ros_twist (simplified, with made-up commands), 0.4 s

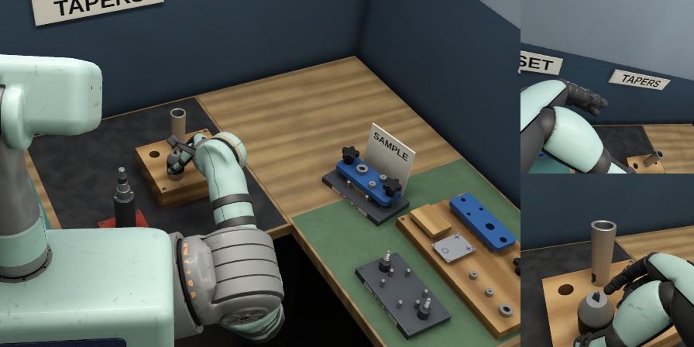R 569 -180 946, 25 59 -77, 92 -40 0, 35, tips 13 7 105, 13 72 106, 5 37 62. L 438 158 1309, 24 -89 -40, -91 -35 23, 81, tips 13 10 103, 18 -89 104, 3 -89 105. Camera -492 -159 1900, 72 -13 -68, -11 -99 8

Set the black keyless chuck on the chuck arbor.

right_twist: {linear: {x: 0.002, y: 0.002, z: -0.004}, angular: {x: 0.00, y: 0.00, z: 0.00}}
right_gripper: {position: 0.025}
right_thumb: {thumb_x: 0.000, thumb_y: 0.015, thumb_z: 0.000}
right_index: {index_x: 0.000, index_y: -0.017, index_z: 0.000}
right_middle: {middle_x: 0.000, middle_y: 0.000, middle_z: 0.000}
left_twist: {linear: {x: 0.000, y: 0.000, z: 0.000}, angular: {x: 0.00, y: 0.00, z: 0.00}}
left_gripper: {position: 0.081}
left_thumb: {thumb_x: 0.000, thumb_y: 0.000, thumb_z: 0.000}
left_index: {index_x: 0.000, index_y: 0.000, index_z: 0.000}
left_middle: {middle_x: 0.000, middle_y: 0.000, middle_z: 0.000}
